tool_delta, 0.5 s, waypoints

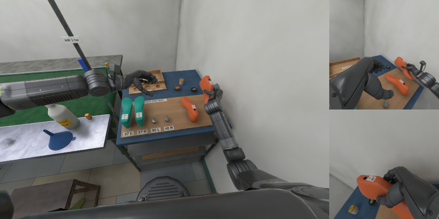R 302 481 577, -24 36 90, 97 2 25, 46, tips 15 15 125, 20 75 125, 4 77 125, -13 76 122, -27 75 109. L -56 324 411, 78 63 0, -17 21 -96, 70, tips 15 -5 125, 21 -89 126, 4 -89 125, -13 -90 122, -28 -91 108. Base. Head -5 50. Camera 1456, 0 77 64, 100 0 0

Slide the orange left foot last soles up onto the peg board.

R538440497532532499485t502535490i500483497m500490498r500495499l501498500 L507500510498499500500t500500500i500501500m500500500r500500500l500501500 B500500500
